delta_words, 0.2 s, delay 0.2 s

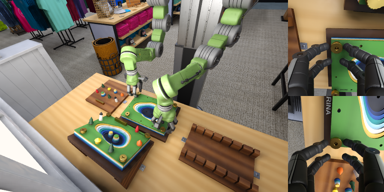R -105 556 585, 0 100 0, -38 0 -92, 30, tips 18 -23 147, 18 23 147, -18 21 147, -18 -21 147. L 44 557 334, 0 100 0, -87 0 49, 29, tips 19 23 147, 18 -22 147, -18 -16 144, -18 16 145. Base. Camera 622, -7 71 70, 100 10 0

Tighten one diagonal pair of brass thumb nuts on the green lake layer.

R near 14 ccw 47 close 2t501501500i500499500m500501500r500499500 L left 16 away 2 ccw 51 open 1i500500500m500495502r500505501 B500500500
